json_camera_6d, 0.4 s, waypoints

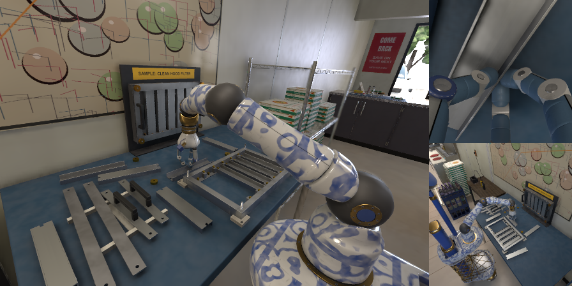R -113 91 847, -6 92 39, -72 -31 62, 2, tips 0 -11 146, 6 4 147, -7 4 146. Base. Camera 1301, 7 -92 -39
{"arm": {"position": [-0.113, 0.091, 0.847], "rotation": [-0.695, 0.241, -0.677, -0.716, -0.315, 0.623], "gripper": 0.002, "thumb": [0.000, -0.011, 0.146], "index": [0.006, 0.004, 0.147], "middle": [-0.007, 0.004, 0.146]}, "base": [0.000, 0.000, 0.000]}

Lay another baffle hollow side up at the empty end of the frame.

{"arm": {"position": [-0.111, 0.075, 0.840], "rotation": [-0.695, 0.241, -0.677, -0.716, -0.315, 0.623], "gripper": 0.009, "thumb": [0.000, 0.007, 0.136], "index": [-0.014, -0.008, 0.131], "middle": [0.013, -0.008, 0.131]}, "base": [0.000, 0.000, 0.000]}
